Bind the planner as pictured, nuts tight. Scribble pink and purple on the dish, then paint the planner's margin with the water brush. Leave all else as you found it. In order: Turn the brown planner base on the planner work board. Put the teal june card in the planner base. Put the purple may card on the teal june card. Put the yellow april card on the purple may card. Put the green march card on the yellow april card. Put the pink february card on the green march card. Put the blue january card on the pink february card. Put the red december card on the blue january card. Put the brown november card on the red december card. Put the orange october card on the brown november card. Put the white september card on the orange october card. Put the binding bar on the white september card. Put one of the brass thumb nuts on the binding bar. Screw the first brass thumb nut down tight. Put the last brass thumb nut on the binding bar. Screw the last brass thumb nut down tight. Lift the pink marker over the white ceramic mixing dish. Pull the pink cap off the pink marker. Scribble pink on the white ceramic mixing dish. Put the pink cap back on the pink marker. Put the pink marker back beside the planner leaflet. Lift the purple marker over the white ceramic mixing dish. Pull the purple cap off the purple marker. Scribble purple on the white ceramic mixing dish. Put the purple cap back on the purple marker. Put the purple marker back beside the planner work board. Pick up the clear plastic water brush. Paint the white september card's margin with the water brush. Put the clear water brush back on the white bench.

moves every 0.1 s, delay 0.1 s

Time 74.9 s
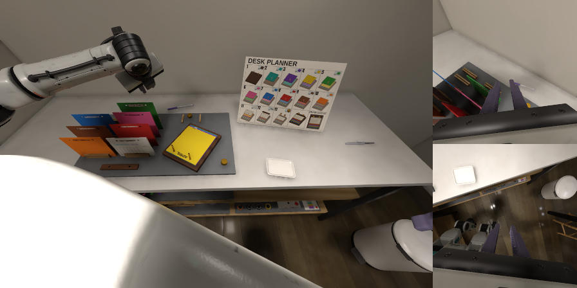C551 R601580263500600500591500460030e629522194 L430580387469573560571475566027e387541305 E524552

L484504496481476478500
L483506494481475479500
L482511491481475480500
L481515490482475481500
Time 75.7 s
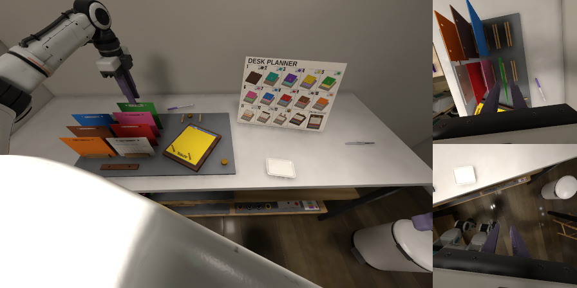C551 R601580263500600500591500460030e629522194 L415592380500600501500499600027e392541310 E524552

L499516499
hold
hold
hold
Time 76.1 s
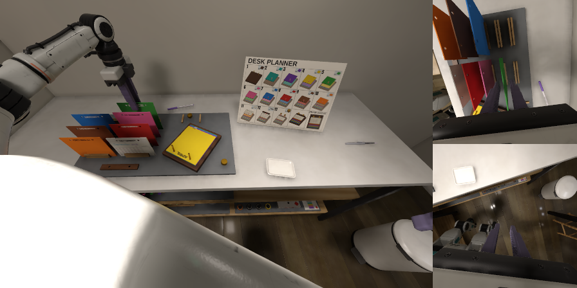C551 R601580263500600500591500460030e629523194 L415598380500600500498500600027e391542309 E524552

hold
hold
hold
L500500500500500500473
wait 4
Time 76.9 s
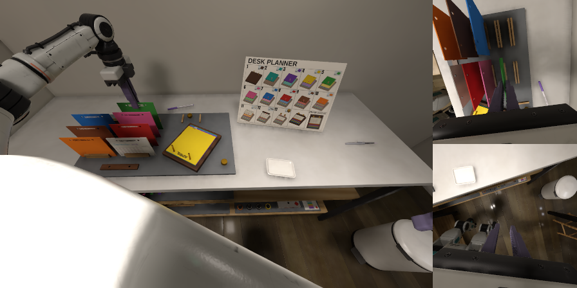C551 R601580263500600500591500460030e629523194 L415598380500600500498500600002e391542309 E524552

hold
L500495500
L500485500
L500478501501500501500
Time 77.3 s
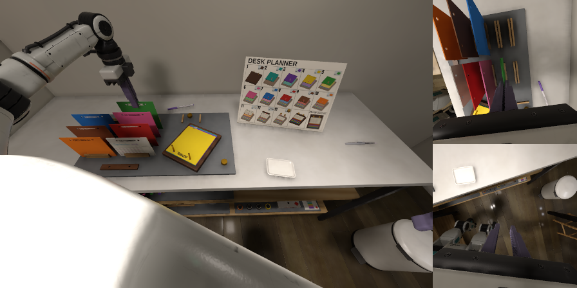C551 R601580263500600500591500460030e629522194 L415597379500600500498500600002e391542309 E524552

L501476502502501502500
L504478505505507505500
L508482509510514511500
L512486512515519516500
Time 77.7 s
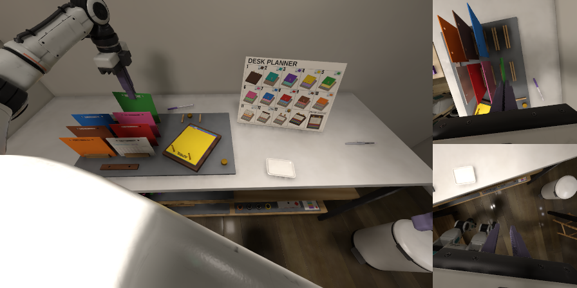C551 R601580263500600500591500460030e629522194 L416587381494600506506494600002e392539310 E524552

L515489513517523518500
L517491512517524519500
L520494510517525519500
L522497506517526520500
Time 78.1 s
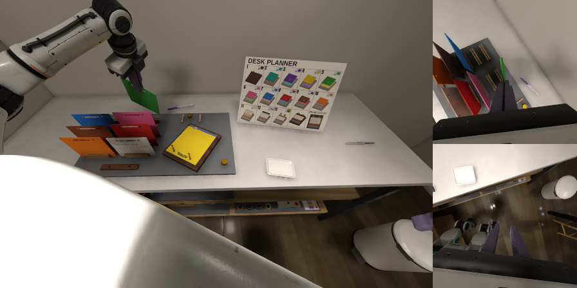C551 R601580263500600500591500460030e629522194 L424582387473587542549475584002e390540308 E524552

L523500503516526520500
L524503499515526519500
L524505496514527519500
L524507492512528519500
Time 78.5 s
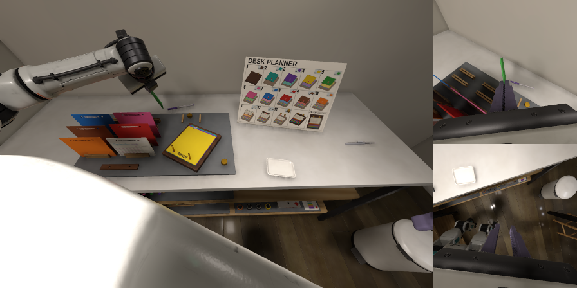C551 R601580263500600500591500460030e629522194 L434582387471567569581478555002e387541306 E524552

L523509489511528519500
L522511487510528520500
L520511485510526522500
L518511483510523525500
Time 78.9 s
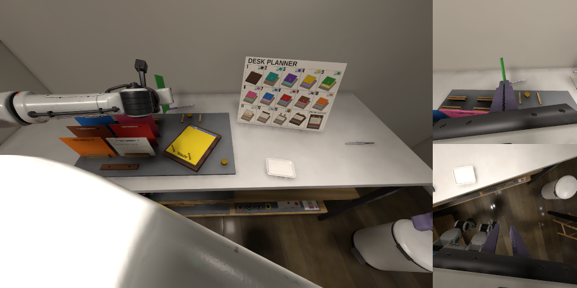C551 R601580263500600500591500460030e629523194 L445587381490544589599506509002e381543299 E524552

L517512481510521527500
L516512481510519528500
L515511480511519528500
L516512478511519528500
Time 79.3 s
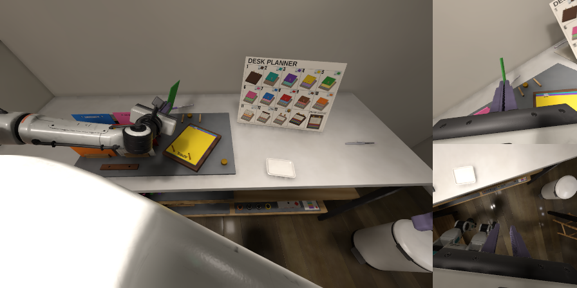C551 R601580263500600500591500460030e629522194 L452593372503528596586548483002e381546297 E524552

L516512476510519529500e499503498
L516513474510520528500
L516514471511520528500
L515516467513519527500
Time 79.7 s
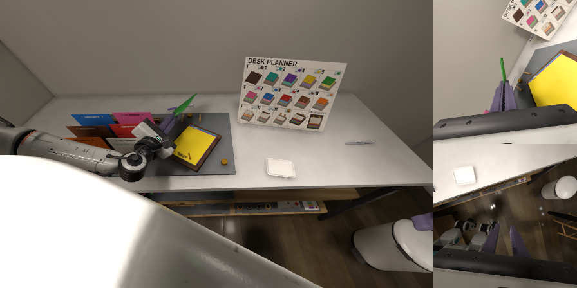C551 R601580263500600500591500460030e629523194 L459599360523518596549583473002e380548295 E524552

L513516464514519526500
L511516462514518525500
L509517460514516524500
L506519467512512518500
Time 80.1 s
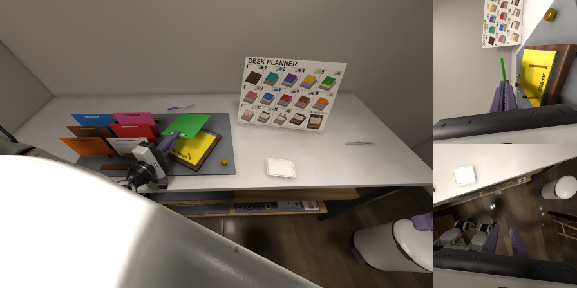C551 R601580263500600500591500460030e629523194 L464605346541511591512598483002e379550294 E524552

L503521481508507510500
L502517492504503504500
L501508497
hold
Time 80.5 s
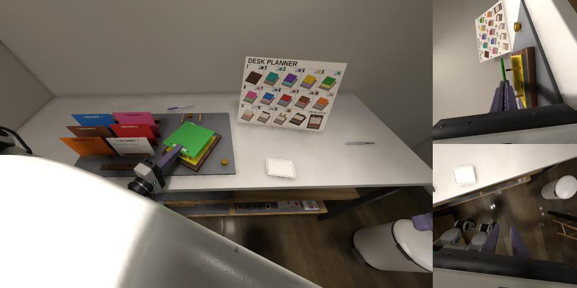C551 R601580263500600500591500460030e629522194 L465613338548508588497600493002e381555294 E524552

L500499500499500500500
hold
hold
L500500501501500500500
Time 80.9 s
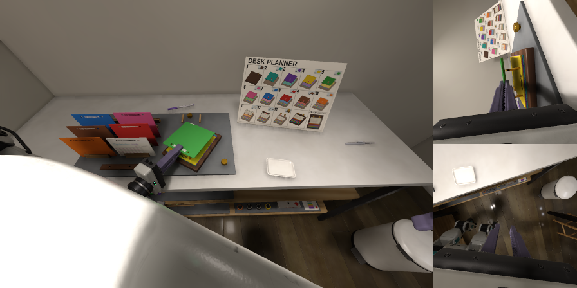C551 R601580263500600500591500460030e629523194 L465613338548509587496600492002e381555294 E524552

hold
L500500500
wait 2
L500501500
L501503500
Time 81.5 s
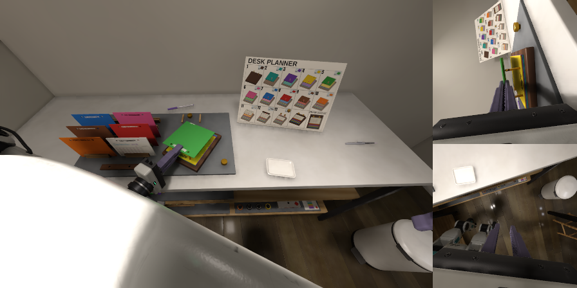C551 R601580263500600500591500460030e629522194 L465613338548508588496600493002e381556294 E524552

L501504500
L500504500
L500504500500500501500e503500505
L500504500e503501504
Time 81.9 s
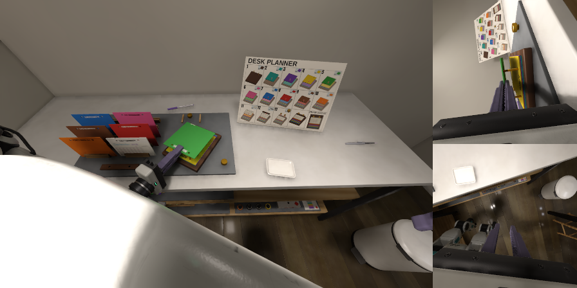C551 R601580263500600500591500460030e629523194 L465615338548508587496600493002e382557295 E524552

L500502501
hold
hold
L500505500
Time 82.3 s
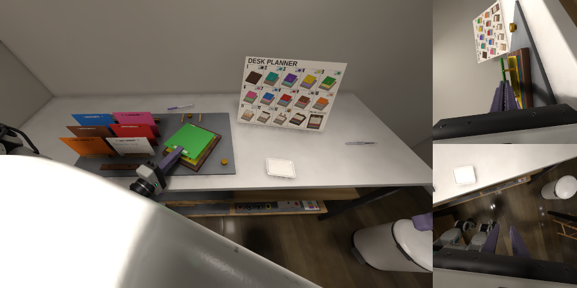C551 R601580263500600500591500460030e629522194 L465616338548508587495600493002e382557295 E524552

L500510500
L500507500
hold
hold
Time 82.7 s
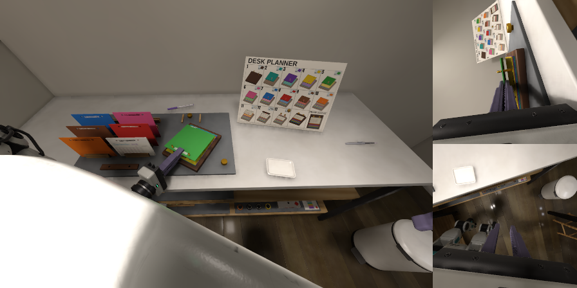C551 R601580263500600500591500460030e629522194 L465618338548508588496600493002e383559296 E524552

L500501500
L500502500500500500511
L500501500
hold
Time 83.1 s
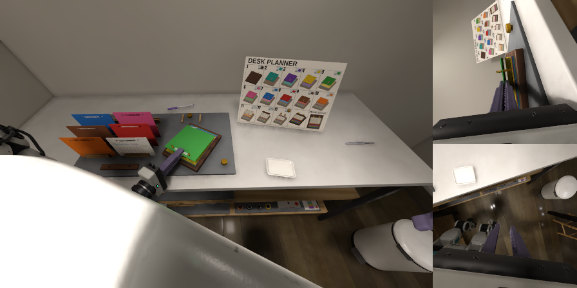C551 R601580263500600500591500460030e629522194 L465619338548509588496600493002e384559296 E524552

hold
hold
hold
L499500498
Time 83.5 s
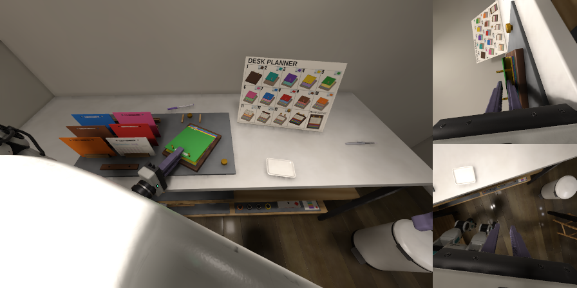C551 R601580263500600500591500460030e629522194 L465619338548509588496600493013e384559296 E524552

L493499488
L487495478500500499500
L484483482499497495500
L483472494499493490514
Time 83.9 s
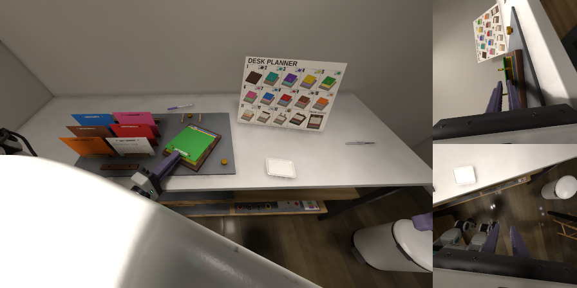C551 R601580263500600500591500460030e629522194 L460615331546508588499600492013e381557293 E524552

L483464512498488483500
L482461529497483477500
L483465540496481473500
L485472544495481472500
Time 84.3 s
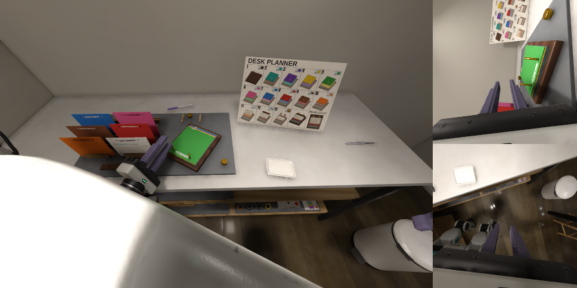C551 R601580263500600500591500460030e629522194 L453600342526501597533594491027e379552292 E524552

L486478544494481471500
L487482543493482471500
L487485540493482470500e508496514
L487488537492483470500
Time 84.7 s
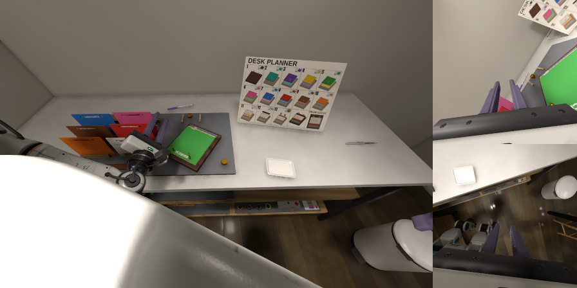C551 R601580263500600500591500460030e629522194 L446591361499505600573569497027e382551297 E524552

L487490533491484470500
L486492528490484470500
L486493522490484470500
L486494518490484470500
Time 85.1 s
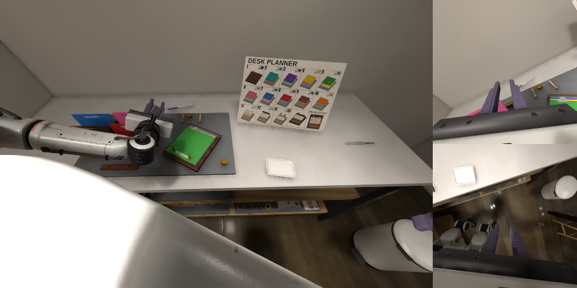C551 R601580263500600500591500460030e629522194 L440587374481524595595529512027e382548299 E524552

L485495514490482471500
L484496510490479473500
L483498506490477475500
L483499502489476476500
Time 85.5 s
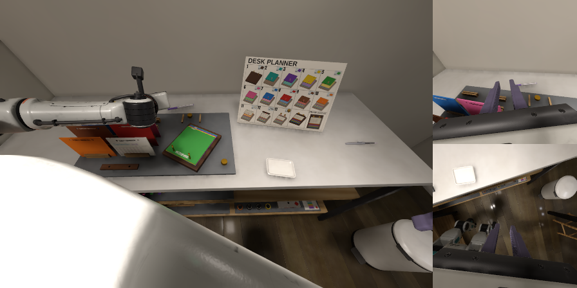C551 R601580263500600500591500460030e629522194 L433585379468548582591491541027e383545301 E524552

L483499499488475476500
L483500496487476476500
L483501493486476477500
L483502491485476477500
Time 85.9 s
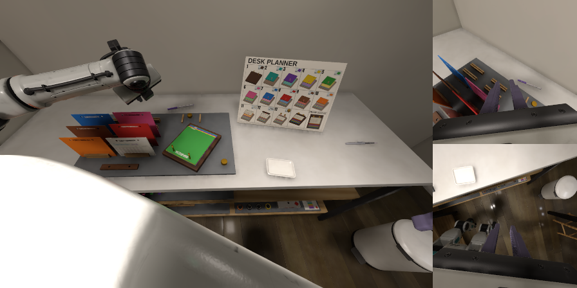C551 R601580263500600500591500460030e629522194 L427584378464572560567475570027e384543303 E524552

L484504490484477477500
L484506488483477477500
L485508486482477477500
L487511485481478479500
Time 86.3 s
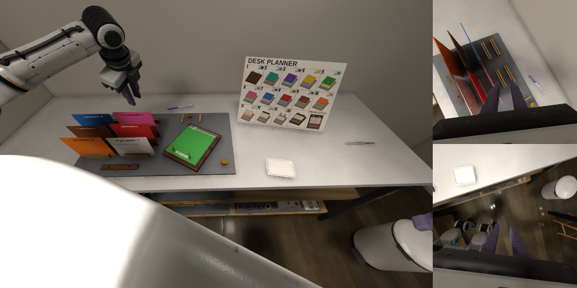C551 R601580263500600500591500460030e629522194 L419586373479594528527479594027e383541302 E524552

L490516485483482483500
L493521487486486487500
L496525492492492492500
L498525497497497497500
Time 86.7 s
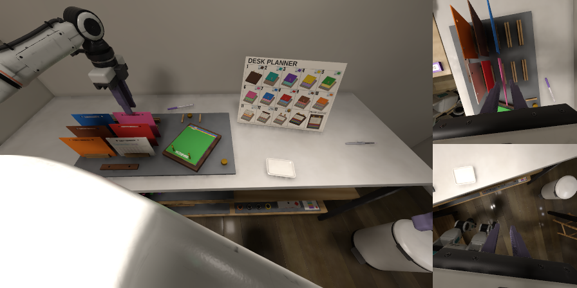C551 R601580263500600500591500460030e629522194 L415594367499600501499499600027e383541301 E524552

L499516499
hold
hold
hold
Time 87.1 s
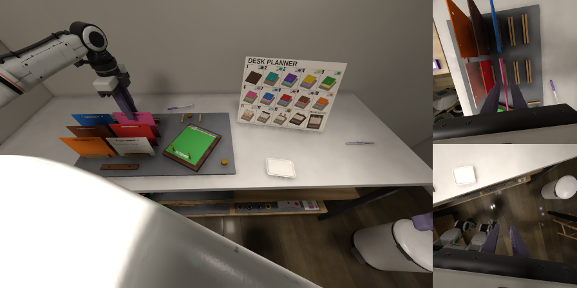C551 R601580263500600500591500460030e629522194 L415600367500600500498500600027e382542300 E524552

hold
hold
hold
L500500500500500500473
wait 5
